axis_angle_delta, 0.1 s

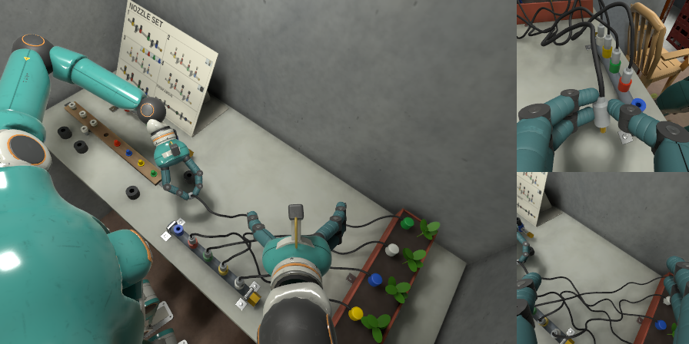R 432 -145 391, 57 59 -58, 80 -56 22, 126, tips 0 -75 146, 12 74 147, -12 74 147. L 339 128 127, -2 -83 -55, -100 3 0, 9, tips 0 12 143, 12 -12 145, -12 -15 146. Base. Camera 237 -269 850, 35 42 -84, 84 -55 7

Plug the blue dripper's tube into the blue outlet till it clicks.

right position: 0.0 0.0 0.0; rotation: -0.70 -0.07 -0.71 0.1
left position: -2.6 -1.0 0.0; rotation: -0.97 -0.10 -0.22 9.2; gripper: 0.0; thumb: 0.0 -2.5 -1.3; index: 0.0 1.9 -0.9; middle: 0.0 2.3 -1.0
